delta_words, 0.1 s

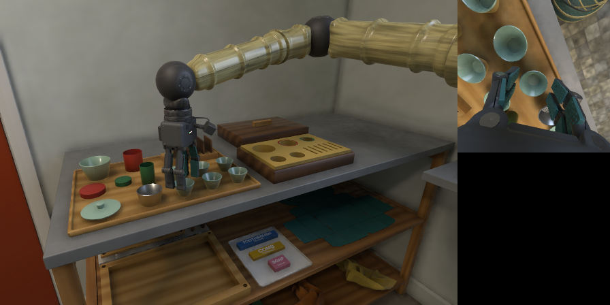R -117 293 602, 0 100 0, -31 0 -95, 64. Camera 349, 0 36 93, 100 1 0

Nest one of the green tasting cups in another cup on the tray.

R down 5 near 1 tipaway 0
